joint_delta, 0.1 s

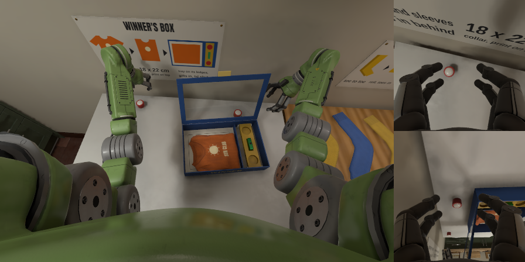R joints 23 37 23 40 142 149 -86, 588 -313 122, -8 42 -90, -99 -15 2, 73, tips 18 -45 146, 18 45 146, -18 45 147, -18 -45 146. L joints 13 -1 61 53 144 112 -128, 618 320 153, 36 8 -93, 20 -98 0, 64, tips 18 40 147, 18 -40 146, -18 -40 147, -18 40 147. Torso joints 734. Base. Camera 96 4 760, 44 3 -90, 7 -100 0

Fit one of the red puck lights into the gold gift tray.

R514545460464546500497501t500499500i500501500m500501500r500500500 L500500500500500500500501t500499500i500500500m500500500r500500500 B500500500
